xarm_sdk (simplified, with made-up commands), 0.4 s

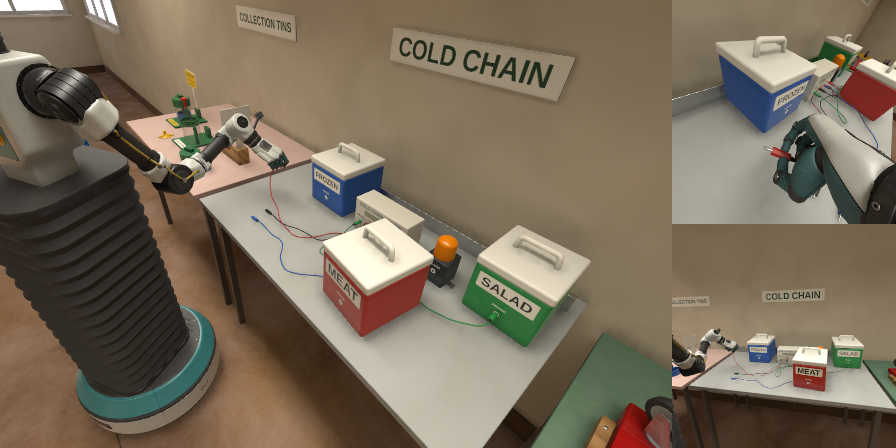R 536 -425 147, 37 -5 -93, -10 -99 1, 1, tips 18 35 106, 20 56 108, 6 45 63, -10 43 56, -22 41 51. Base. Camera -530 -1042 771, 76 26 -60, 35 -94 4
arm.set_servo_cartesian([535.8, -425.4, 146.9, 179.2, -22.1, -5.7])
arm.set_gripper_position(7)
arm.move_thumb(17.7, 34.8, 106.0)
arm.move_index(20.0, 56.3, 108.2)
arm.move_middle(6.5, 44.8, 62.9)
arm.move_ring(-9.7, 43.1, 55.6)
arm.move_little(-21.8, 41.5, 51.3)
base.move(0.0, 0.0, 0.0)

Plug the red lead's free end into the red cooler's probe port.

arm.set_servo_cartesian([526.5, -421.4, 247.8, 179.8, -21.9, -5.2])
arm.set_gripper_position(0)
arm.move_thumb(20.9, 51.8, 96.4)
arm.move_index(22.2, 39.5, 96.6)
arm.move_middle(6.5, 44.3, 63.3)
arm.move_ring(-9.8, 43.4, 55.4)
arm.move_little(-21.5, 41.5, 51.3)
